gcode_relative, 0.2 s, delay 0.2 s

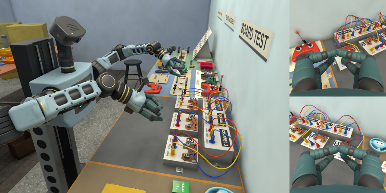R 522 -180 176, 80 30 -53, 36 -93 1, 0, tips 19 -4 109, 19 8 109, -19 17 131, -19 -17 131. L 566 288 176, 79 -35 -51, -41 -91 0, 0, tips 19 4 109, 19 -8 109, -19 -17 131, -19 17 131. Base. Camera 612 -814 539, -21 88 -43, 97 22 -1

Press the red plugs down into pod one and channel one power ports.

T1 G91 G1 X-2.0 Y-10.6 Z0.6 A0.3 B0.3 C0.8 S0.0
T2 G91 G1 X-9.4 Y7.7 Z0.1 A0.4 B0.5 C0.1 S0.1
